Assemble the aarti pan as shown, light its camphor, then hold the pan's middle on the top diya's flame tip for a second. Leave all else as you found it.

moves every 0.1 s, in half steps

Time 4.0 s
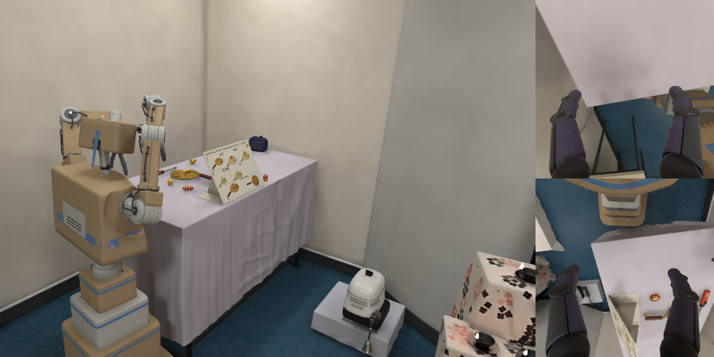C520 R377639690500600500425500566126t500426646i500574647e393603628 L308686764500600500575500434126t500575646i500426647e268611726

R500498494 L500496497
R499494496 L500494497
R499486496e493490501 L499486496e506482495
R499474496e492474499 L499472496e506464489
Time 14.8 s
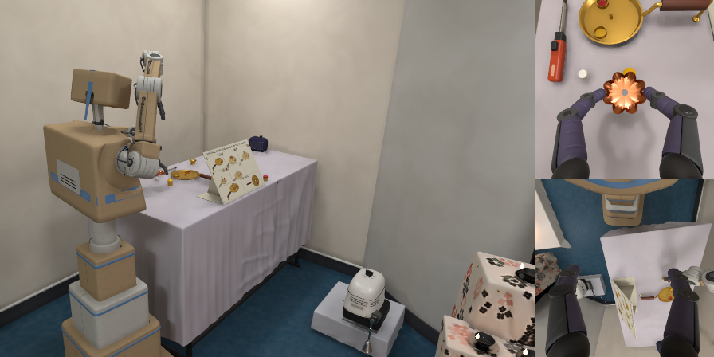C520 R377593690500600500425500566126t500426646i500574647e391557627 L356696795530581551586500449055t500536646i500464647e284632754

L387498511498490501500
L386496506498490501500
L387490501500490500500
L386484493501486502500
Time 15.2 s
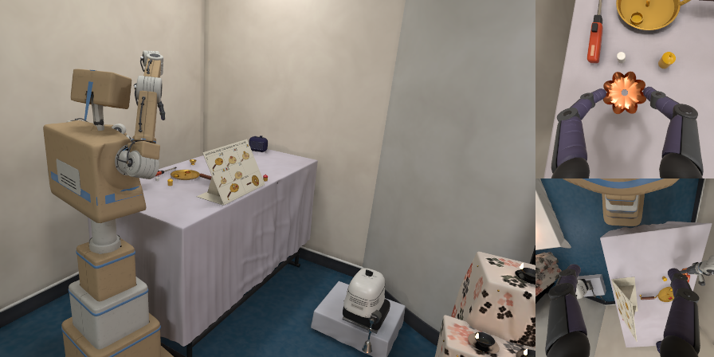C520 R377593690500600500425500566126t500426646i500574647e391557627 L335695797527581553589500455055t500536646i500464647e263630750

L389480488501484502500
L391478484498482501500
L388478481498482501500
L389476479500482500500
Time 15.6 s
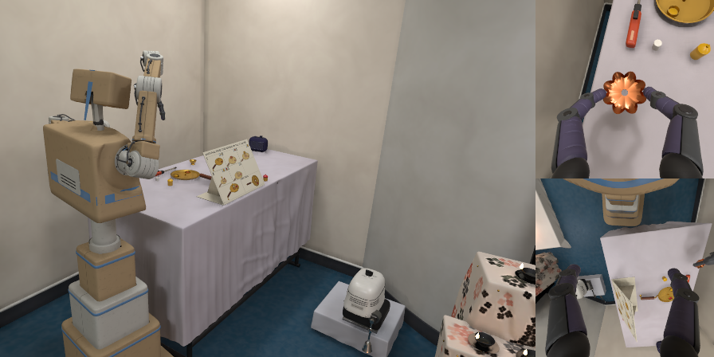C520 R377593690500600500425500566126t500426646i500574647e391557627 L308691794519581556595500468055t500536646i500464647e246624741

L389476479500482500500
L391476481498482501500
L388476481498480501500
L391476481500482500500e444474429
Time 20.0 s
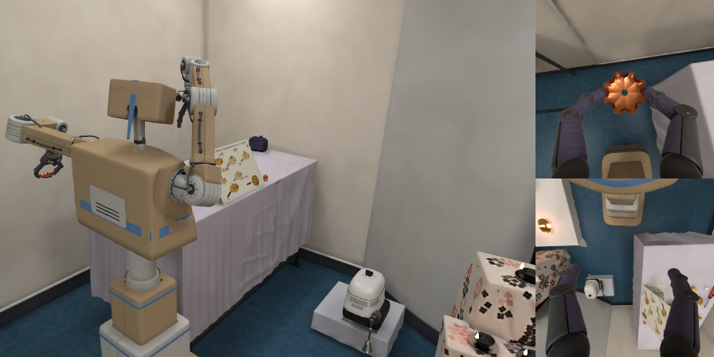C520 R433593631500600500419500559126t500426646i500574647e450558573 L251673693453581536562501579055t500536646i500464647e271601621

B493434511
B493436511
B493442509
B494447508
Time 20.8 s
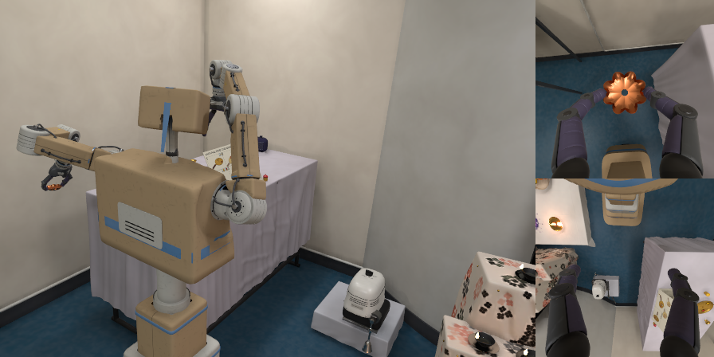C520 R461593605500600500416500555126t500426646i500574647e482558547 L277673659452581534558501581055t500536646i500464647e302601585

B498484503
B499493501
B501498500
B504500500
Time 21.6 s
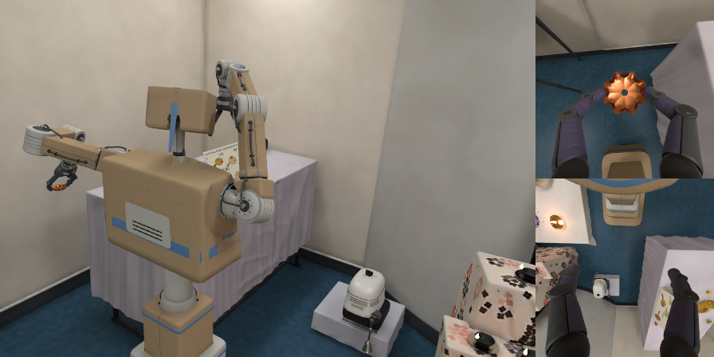C520 R466593607500600500416500555126t500426646i500574647e489558547 L282673660452581534558501582055t500536646i500464647e308601586

B523499500
B527499500
B530499500
B533498500
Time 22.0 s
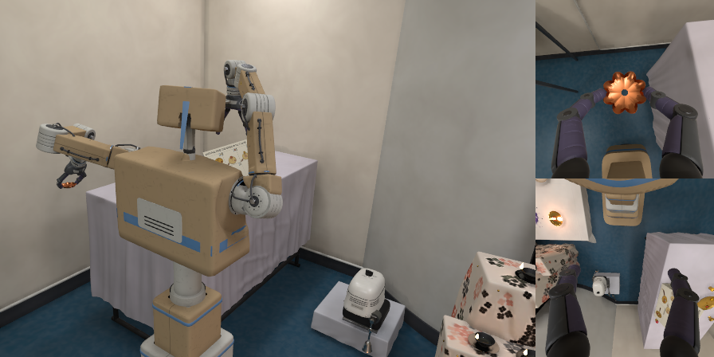C520 R473593617500600500416500555126t500426646i500574647e495558557 L288673670452581533558501582055t500536646i500464647e314601595

B535498500
B539498500
B542498500
B544498500
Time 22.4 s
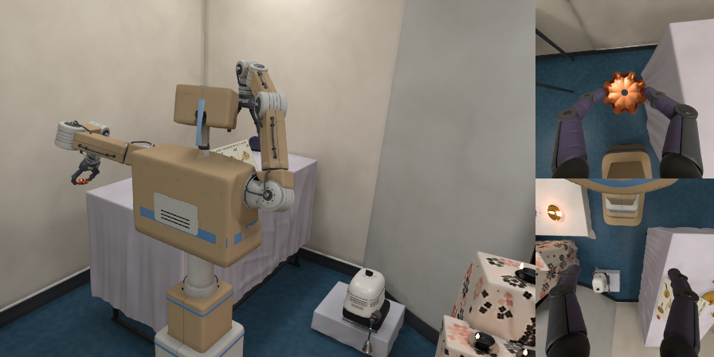C520 R483593631500600500416500555126t500426646i500574647e504558569 L298673684452581533558501582055t500536646i500464647e324601608

B546498500
B548497500
B550497500
B552497500
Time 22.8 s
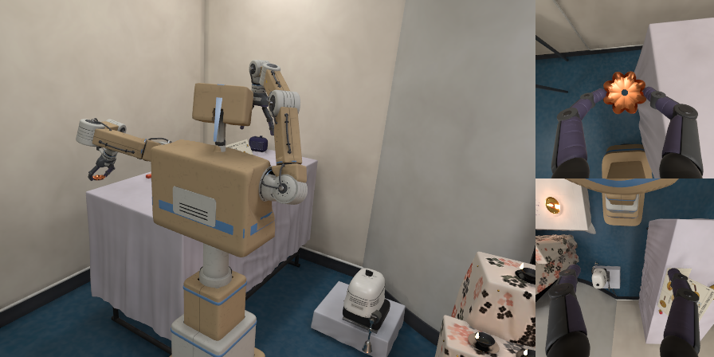C520 R495593647500600500416500555126t500426646i500574647e517558586 L311673700452581533558501582055t500536646i500464647e336601624

B553498500
B554498500
Li500509498 B555497500
B555497500
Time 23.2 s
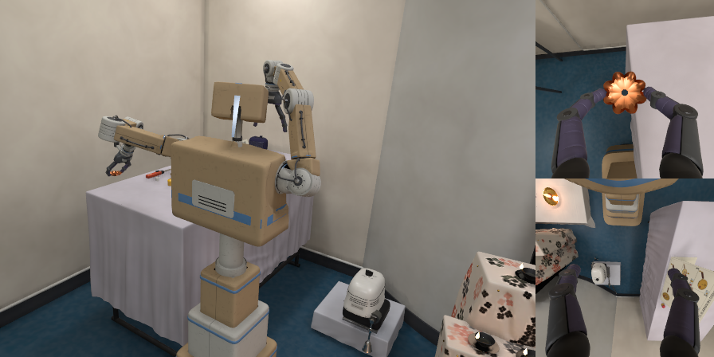C520 R508593666500600500416500555126t500426646i500574647e530558604 L324673719452581533558501582054t500536646i500465646e349601643

B557497500
B556497500
B556497500
B555497500
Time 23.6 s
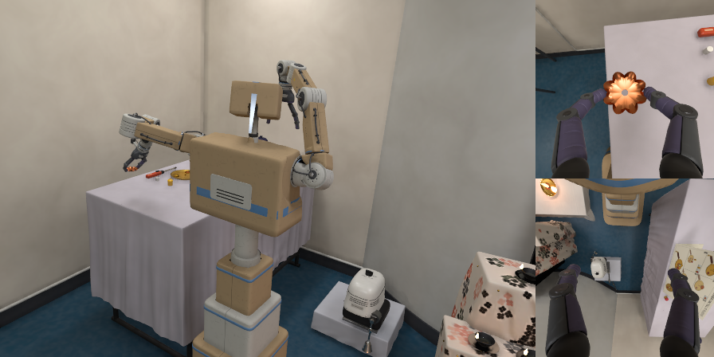C520 R523593685500600500416500555126t500426646i500574647e544558623 L338673738452581533558501582054t500536646i500465646e363601662

B555497500
B554498500
B552498500
B550497500
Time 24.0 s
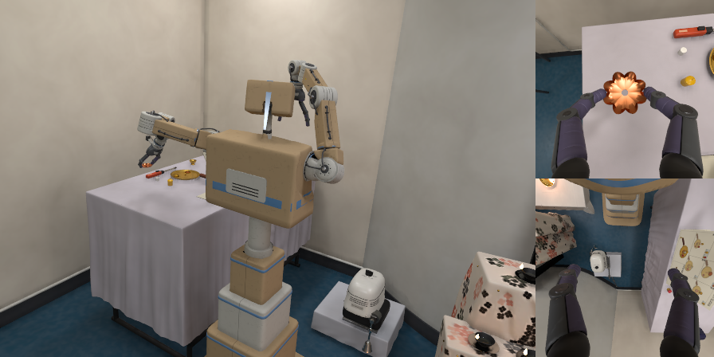C520 R534593702500600500416500555126t500426646i500574647e557558642 L350673755452581533558501582054t500536646i500465646e376601680

B549497500
B546498500
B545498501
B543498501
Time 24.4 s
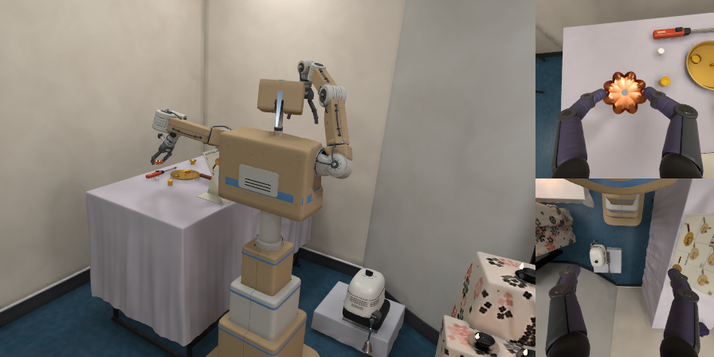C520 R547593720500600500416500554126t500426646i500574647e569558658 L363673772452581533557501582054t500536646i500465646e388601696

B540498500
B537498500
B534498500
B530499500
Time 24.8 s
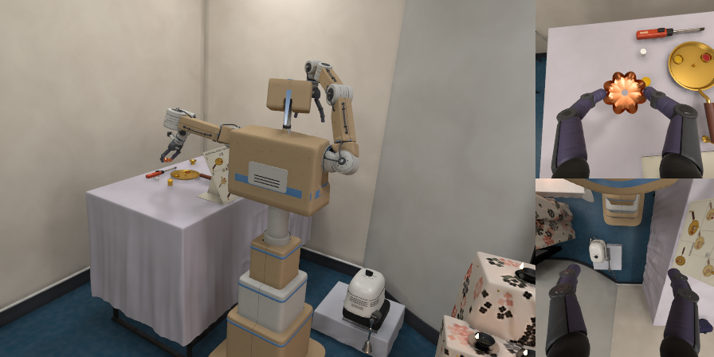C520 R556593732500600500416500554126t500426646i500574647e578558671 L372673785452581533558501582054t500536646i500465646e397601709

B528499500
B525499500
B520499500
B517499500
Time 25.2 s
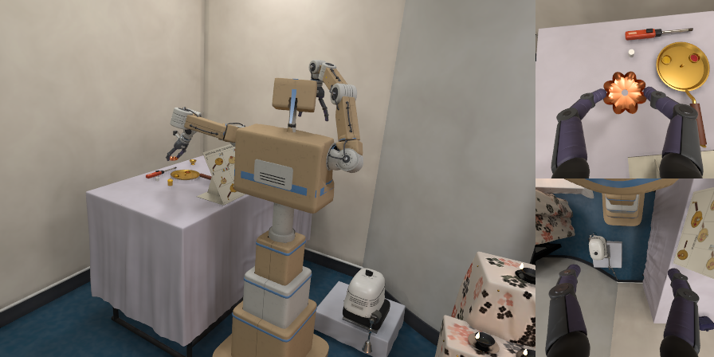C520 R561593740500600500416500554126t500426646i500574647e584558680 L377673792452581533558501582054t500536646i500465646e403601717

B513499500
B510499500
B505500500
hold
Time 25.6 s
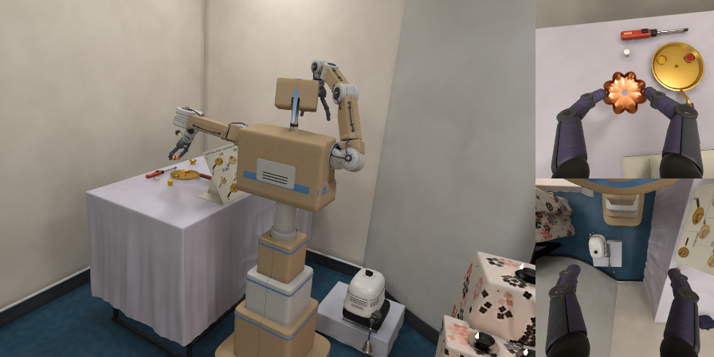C520 R564593743500600500416500554126t500426646i500574647e587558683 L380673795452581533558501582054t500536646i500465646e406601721

hold
hold
hold
hold
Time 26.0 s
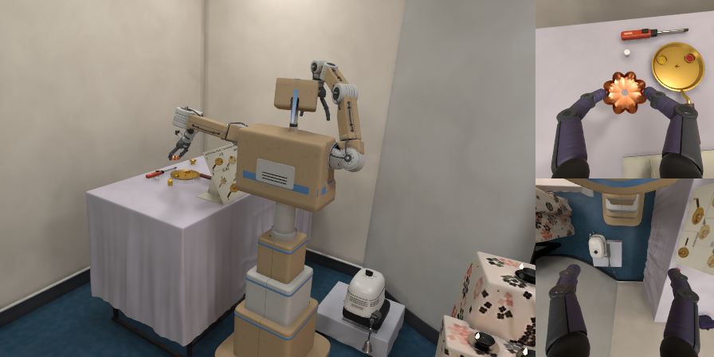C520 R564593743500600500416500554126t500426646i500574647e587558683 L379673795452581533558501582054t500536646i500465646e406601721

hold
hold
hold
B501501500
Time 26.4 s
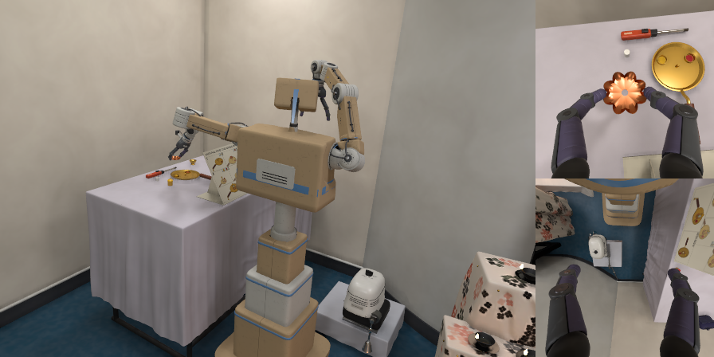C520 R564593743500600500416500554126t500426646i500574647e587558683 L379673795452581533558501582054t500536646i500465646e406601721

B506503500
B514507500
B523512500
B532517501
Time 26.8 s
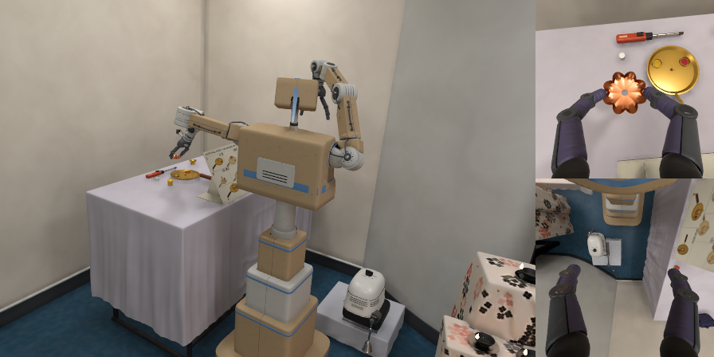C520 R564593750500600500416500554126t500426646i500574647e587558690 L380673803452581534558500582054t500536646i500465646e406601727

B539521501
B544523501
B547525500
B548525500
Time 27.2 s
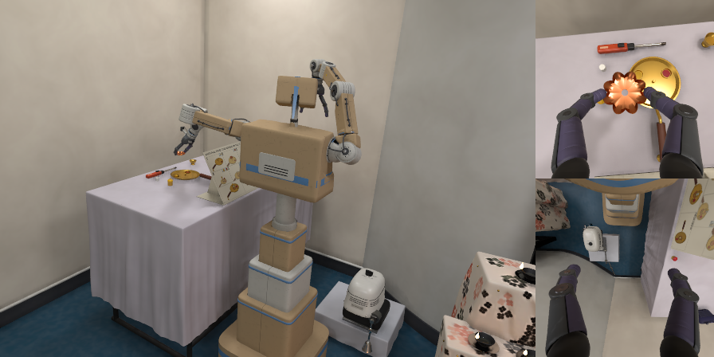C520 R566593772500600500416500554126t500426646i500574647e589558710 L382673824452581533557501582054t500536646i500465646e408601747

B548525501
B545524501
B539521501
B534518500
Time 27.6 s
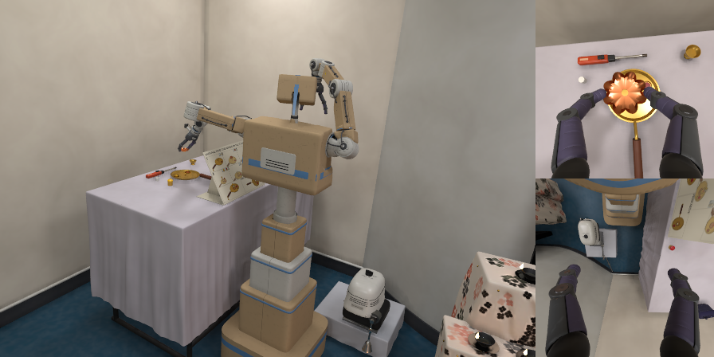C520 R568593791500600500416500554126t500426646i500574647e591558731 L383673842451581533557501582054t500536646i500465646e410601768

B525513500
B516508500
B507504500
hold
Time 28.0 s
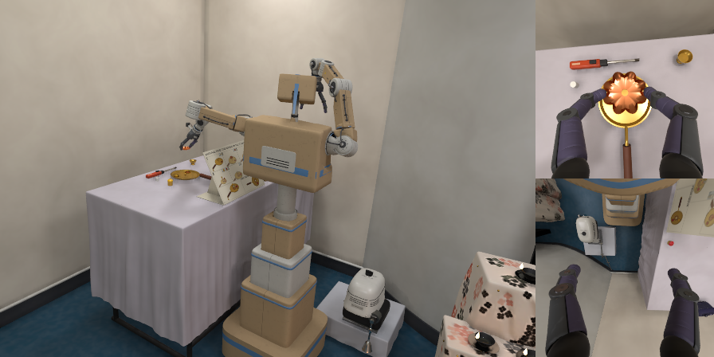C520 R569593799500600500416500554126t500426646i500574647e592557738 L384673850451581533557501582054t500536646i500465646e411601775

hold
hold
hold
hold
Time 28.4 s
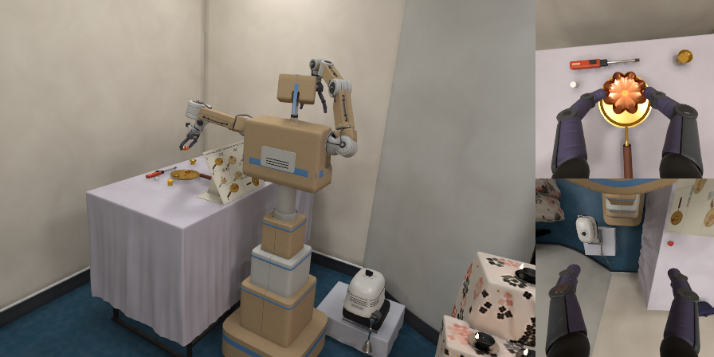C520 R568593799500600500416500554126t500426646i500574647e592558739 L384673851452581533557501582054t500536646i500465646e411601776

hold
hold
hold
hold
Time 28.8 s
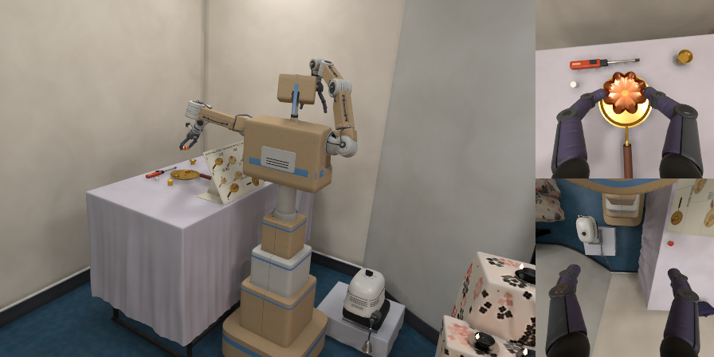C520 R568593798500600500416500554126t500426646i500574647e592558739 L384673850452581533557501582054t500536646i500465646e411601776

hold
L502518496
L500544494
L500572494
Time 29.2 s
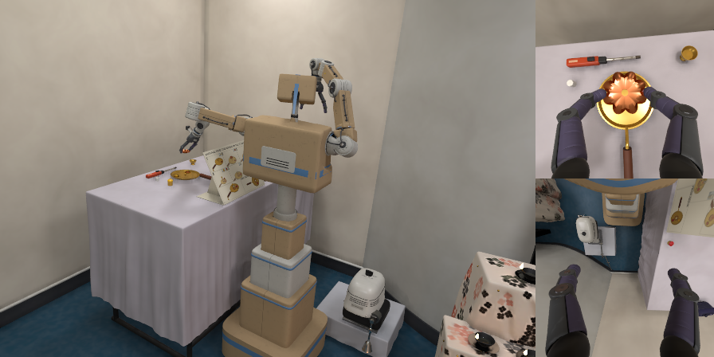C520 R568593799500600500416500554126t500426646i500574647e592558739 L383680850452581533557501582054t500536646i500465646e410603777

L499590493500498500500
L501598492e493542519
L502596490e493546522
L502580493
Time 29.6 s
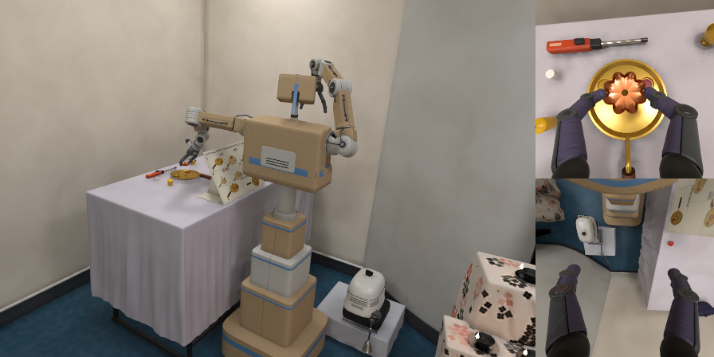C520 R568593799500600500416500554126t500426646i500574647e592558739 L383701849451581532556501583054t500536646i500465646e409611781

L502564493
L503540495
L502518496
L502508496
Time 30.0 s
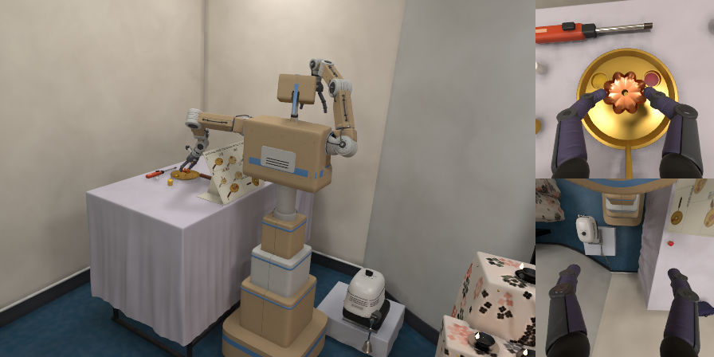C520 R568593799500600500416500554126t500426646i500574647e592558739 L383709849451581532556501583054t500536646i500465646e409614784

L502504496
L500502497
L500500497
hold
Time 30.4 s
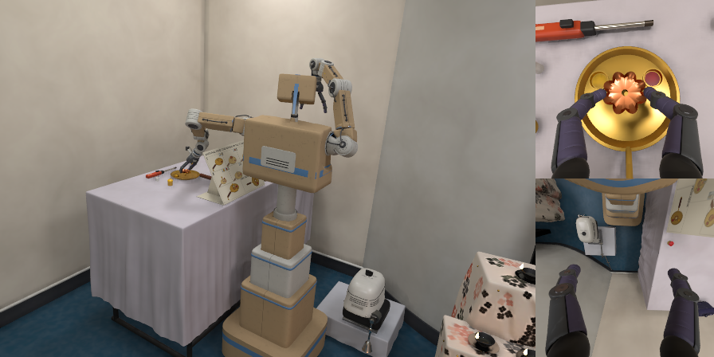C520 R568593799500600500416500554126t500426646i500574647e592558739 L383710849451581532556501583054t500536646i500465646e409615785

L502498499
hold
hold
L502496496
